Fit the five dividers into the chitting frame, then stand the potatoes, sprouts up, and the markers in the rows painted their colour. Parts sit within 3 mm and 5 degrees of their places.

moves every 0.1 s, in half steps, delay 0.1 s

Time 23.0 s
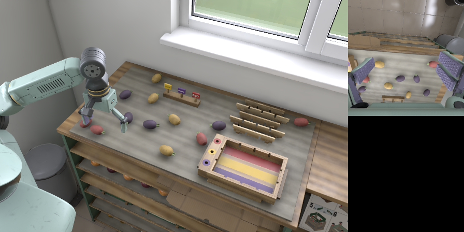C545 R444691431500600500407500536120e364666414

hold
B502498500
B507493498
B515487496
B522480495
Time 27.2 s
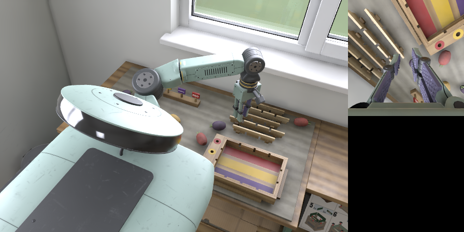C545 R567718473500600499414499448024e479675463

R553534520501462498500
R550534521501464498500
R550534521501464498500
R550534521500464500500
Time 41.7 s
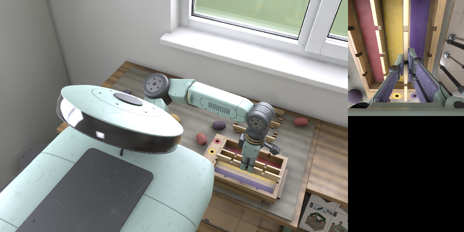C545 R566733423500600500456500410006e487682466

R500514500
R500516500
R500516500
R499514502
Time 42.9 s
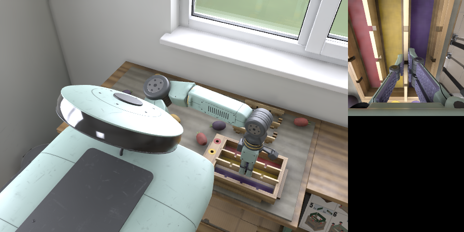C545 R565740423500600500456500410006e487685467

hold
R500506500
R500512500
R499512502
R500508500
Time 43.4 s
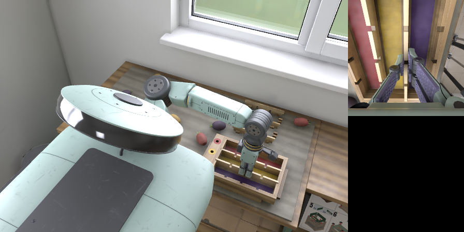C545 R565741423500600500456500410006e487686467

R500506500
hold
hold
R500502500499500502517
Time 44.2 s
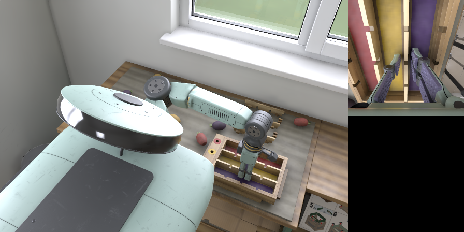C545 R565742423500600500456500410024e487686467

hold
R500488500
R500470500
R505460513
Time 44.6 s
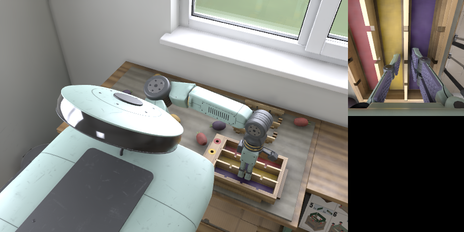C545 R565740423500600500456500410024e487686467

R514462533
R523476555
R534488575
R538496586
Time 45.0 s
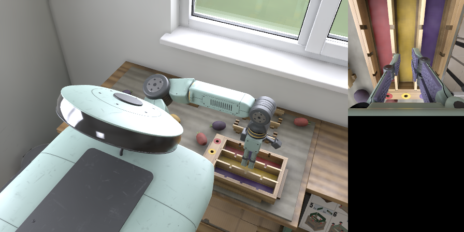C545 R569734432500600499456499410024e486684466

R538500590
R538500590
R539500588
R541498589
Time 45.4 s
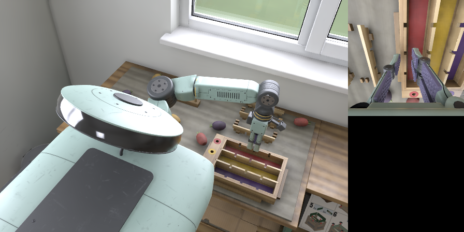C545 R578733452499600499456499410024e489686467

R538498586
R530500573
R522500552
R513500528
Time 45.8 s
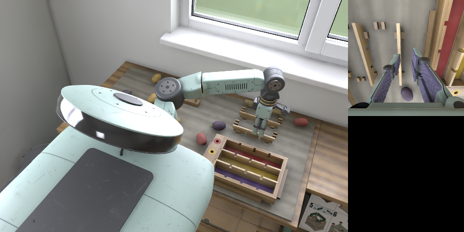C545 R585733469499600499456498410024e496688467

R508500512
hold
hold
hold
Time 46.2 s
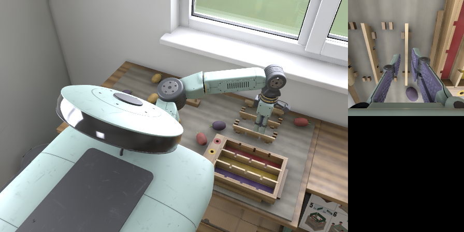C545 R586733471500600500456499410024e498688467

R487512505
R475528511
R477538511
R484542506
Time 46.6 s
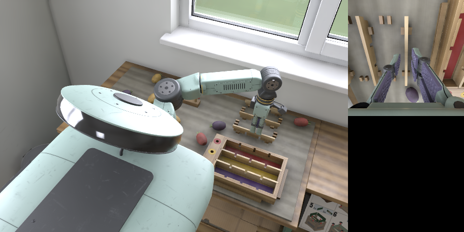C545 R583737473500600500456500410024e495689468

R492536503
R497524501
R500514500
hold
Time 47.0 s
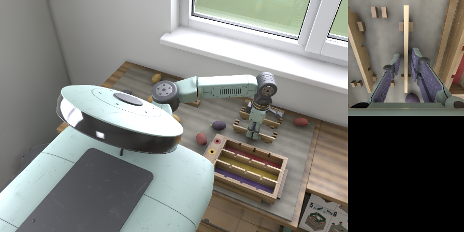C545 R582744473500600500456500410024e492693469

hold
hold
R500500500500500500476
hold
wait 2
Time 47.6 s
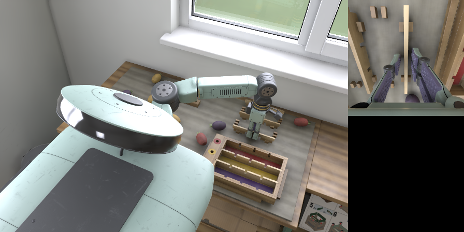C545 R582744473500600500456500410020e492693469

hold
hold
hold
hold
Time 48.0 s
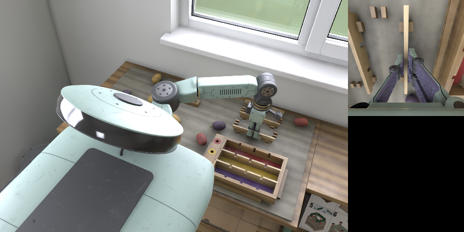C545 R582744473500600500456500410006e492693469

R500490500
R500470500
R499456497500498500500
R496452494500494500500
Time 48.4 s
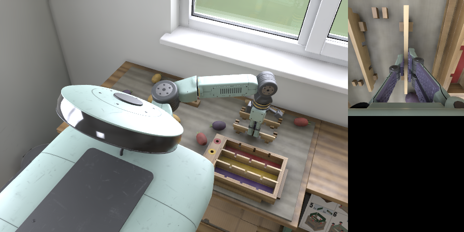C545 R582741473500600500456500410006e492692468

R493458490500488500500
R491466487500482500500
R487474481500478500500
R484482477500472500500
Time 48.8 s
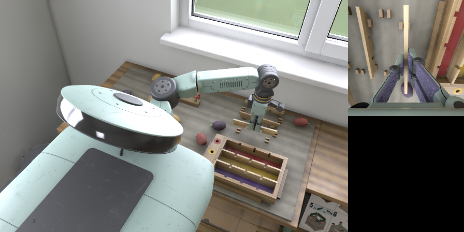C545 R580732471500600500464500407006e491687467

R481492474500468500500
R478498470500464500500
R479500468497462501500e478494499
R479500468497462501500e481494498
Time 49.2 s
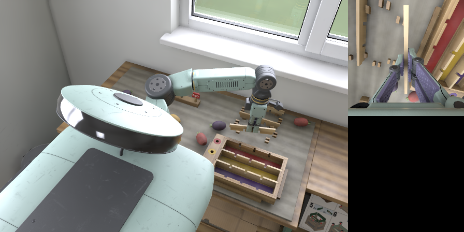C545 R576729466500600501487501401006e487683466

R479500468500462500500e478490496
R477500468500462500500
R477498468500460500500
R477500468499460502500
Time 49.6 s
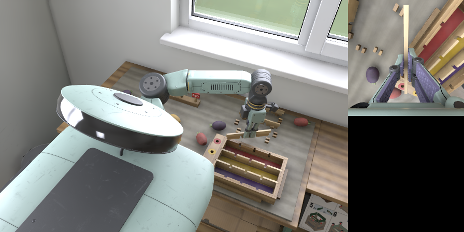C545 R571729459500600500517500401006e482681466

R477500468497462501500
R479500468498462499500
R477500468500462500500e486510502
R479500468500462500500e487516505
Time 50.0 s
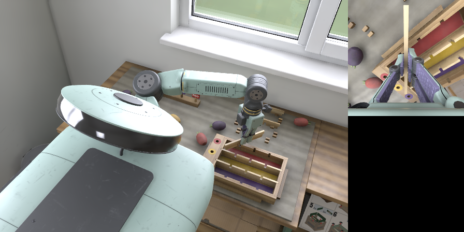C545 R567729451500600500545500411006e477677464

R478502470500460500500e484498497
R477500469499462502500e483490494
R477500468497462501500e488510503
R479500468498462499500e488512503
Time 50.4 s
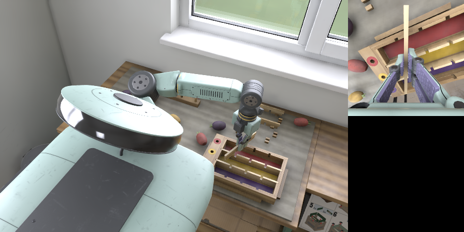C545 R562729445500600501569500428006e474678464

R479502468500462500500
R479504468499464502500e489492495
R484510477499472502500e494510504
R492518490500486500500e499526511
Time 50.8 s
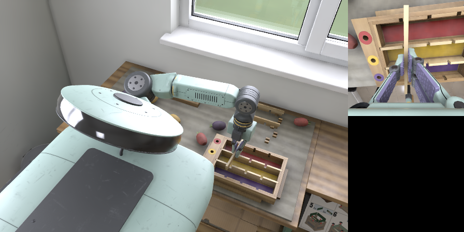C545 R557730437500600500587500450006e471678463

R497518497500494500500e502524510
hold
hold
R500500500
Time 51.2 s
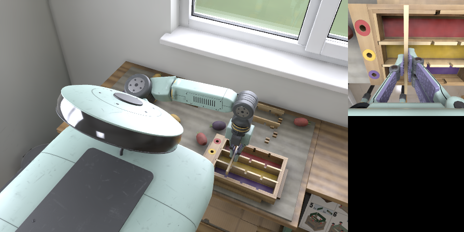C545 R556733436500600500590500457006e471682465

hold
R500502500
R500506500
R499510502
R499514502
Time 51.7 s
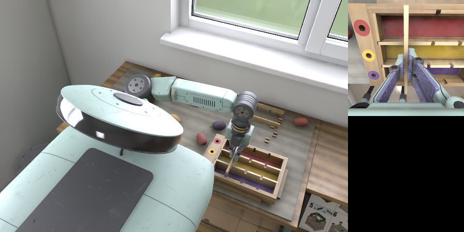C545 R556734436500600500590500457006e471682465

R500516500
R498516499
R497514501
R499510502
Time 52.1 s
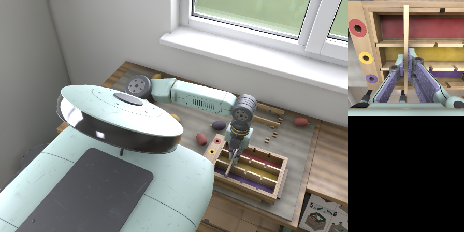C545 R555737436500600500590500457006e470684465

R502506501
R503502499
R503504499
R501508498
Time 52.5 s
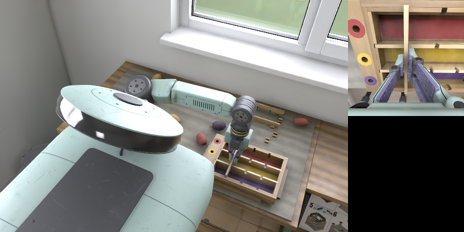C545 R556738436500600500590500457006e470684466

R499508497498502499500
R500506500
hold
hold
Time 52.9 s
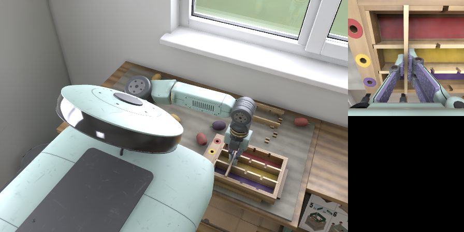C545 R556740436500600500590500456006e470685466

hold
R500506500
R500512500
R500514500
R500510500
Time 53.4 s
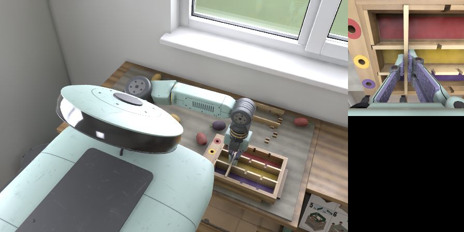C545 R556741436500600500590500456006e470685466

hold
hold
R500502500500500500518
hold
hold
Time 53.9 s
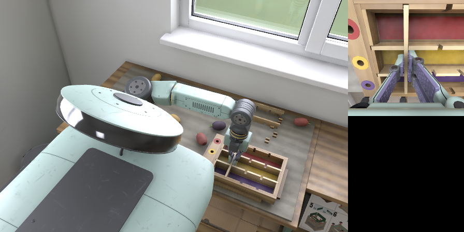C545 R556742436500600500590500456006e470686466

hold
hold
hold
R502488501
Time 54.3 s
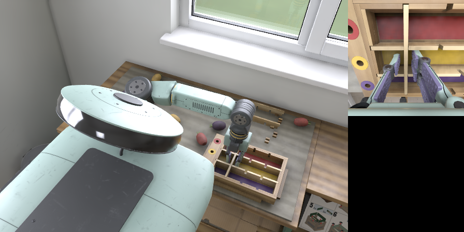C545 R556742436500600500590500456024e470686466

R500466500
R506456507500506500500
R513466519500516500500
R524480533500526500500
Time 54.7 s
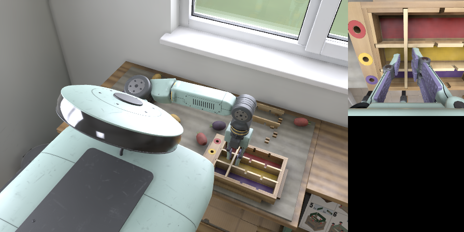C545 R556736437501600500589499454024e470684465

R529492542500532500500
R533498544502536501500
R534500546502538501500
R533500544500536500500
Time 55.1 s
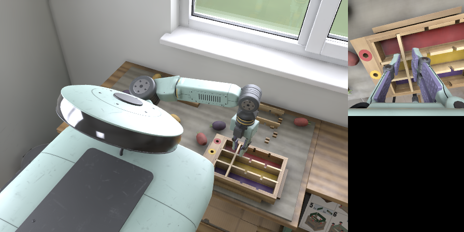C545 R562733445500600500576500435024e475686467

R532500545500536500500
R534500546501538498500
R534500546503538499500e531518505
R532500545503536499500e530504501
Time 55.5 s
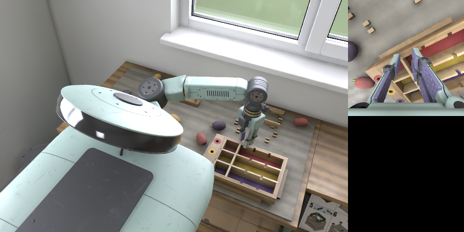C545 R569733455500600499555499416024e482689468

R533500544500536500500e524484496
R532498545500538500500e526488496
R534498546501538498500e531500499
R535500544501536498500
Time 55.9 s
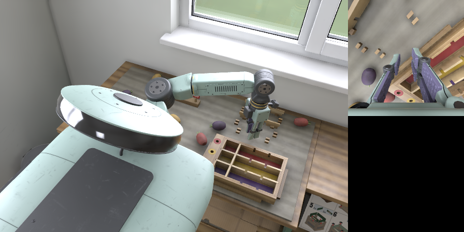C545 R577733465499600499529499404024e488689468

R534500546503536499500
R534500546503538499500
R532500545501538498500
R532498545501538498500
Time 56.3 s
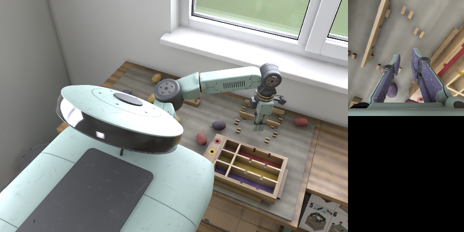C545 R584733475500600500502500400024e496690468

R534498546503536499500
R535500544502536501500
R531500543502536501500
R527500537501532498500
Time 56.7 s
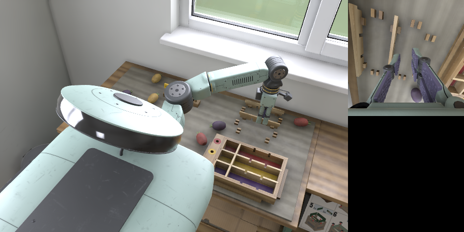C545 R591733485499600499474499403024e506691466

R521500527501522498500
R512500517503512499500
R506500507503506499500
hold
